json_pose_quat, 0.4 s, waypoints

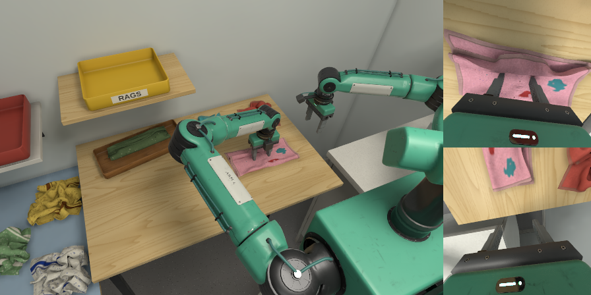R 587 -212 119, 1 0 -100, 100 1 1, 68. L 594 8 14, 0 0 -100, -3 -100 0, 55. Base. Camera -59 458 921, 62 -26 -74, -38 -92 1
{"right": {"position": [0.587, -0.212, 0.119], "rotation": [0.006, 0.705, 0.709, 0.005], "gripper": 0.068}, "left": {"position": [0.594, 0.008, 0.014], "rotation": [0.001, 1.000, -0.014, 0.001], "gripper": 0.055}, "base": [0.000, 0.000, 0.000]}

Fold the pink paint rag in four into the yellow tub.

{"left": {"position": [0.594, 0.009, 0.018], "rotation": [-0.001, 1.000, -0.016, -0.003], "gripper": 0.056}}
